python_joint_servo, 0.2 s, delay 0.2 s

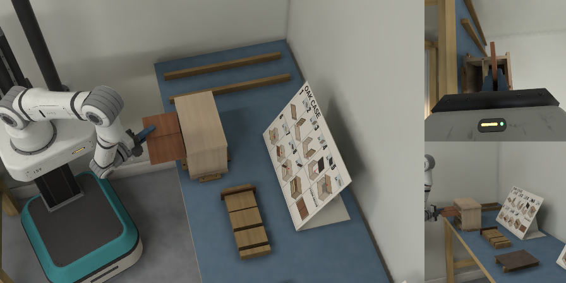R joints -34 59 140 -69 -97 -108, 245 374 120, -20 98 0, 0 0 100, 8. Torso joints 561. Base. Camera 1408 -20 1680, -52 28 -81, 53 85 -4
arm.servo_j([-0.594, 1.038, 2.440, -1.198, -1.697, -1.889])
arm.gripper.move(0.008)
torso.move(0.561)
base.move(0.000, 0.000, 0.000)

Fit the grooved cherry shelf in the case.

arm.servo_j([-0.611, 1.035, 2.425, -1.178, -1.697, -1.872])
arm.gripper.move(0.000)
